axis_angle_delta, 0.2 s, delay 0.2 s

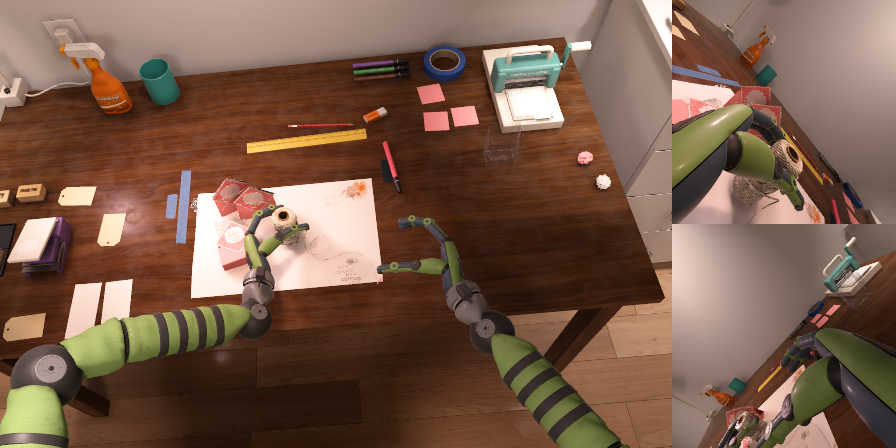R 712 -340 156, 46 87 -17, 88 -47 0, 95, tips 15 -15 145, 23 96 144, 6 96 144. L 842 -125 79, 71 -68 -17, -69 -72 0, 57, tips 14 -6 147, 23 -77 144, 6 -79 144. Camera 180 -266 1158, 51 3 -86, -6 -100 -8

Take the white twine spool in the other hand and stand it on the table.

right position: 0.0 0.0 0.0; gripper: 9.5; thumb: 0.0 0.0 0.0; index: 0.0 0.0 0.0; middle: 0.0 0.0 0.0
left position: 0.0 0.0 -0.3; gripper: 4.2; thumb: 0.1 -0.8 0.1; index: 0.0 0.8 -0.1; middle: 0.0 0.5 -0.1
